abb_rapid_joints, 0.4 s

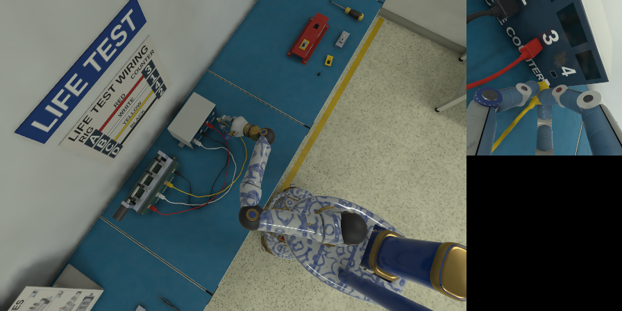R joints -27 92 -81 108 157 74 -31, 679 -208 51, 87 -7 -49, 18 -88 44, 5, tips 0 -15 146, 1 1 139, -13 8 146. Torso joints 533. Base. Camera 439 149 1139, 11 -21 -97, -89 -46 0
MoveAbsJ [-27.1,92.4,-80.8,107.7,156.9,74.2,-30.9], vmax, fine, tool0;
g_MoveTo 4.6;
Set_thumb [0.0,-14.9,145.8];
Set_index [0.9,0.9,138.8];
Set_middle [-12.5,7.7,146.1];
Set_torso [532.7];
Set_base [0.0,0.0,0.0];

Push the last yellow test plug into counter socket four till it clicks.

MoveAbsJ [-25.8,92.2,-80.3,105.4,157.0,73.4,-31.2], vmax, fine, tool0;
g_MoveTo 0.0;
Set_thumb [0.0,0.3,137.7];
Set_index [1.0,0.8,139.8];
Set_middle [1.7,-11.5,133.6];
Set_torso [534.5];
Set_base [0.1,0.1,0.0];
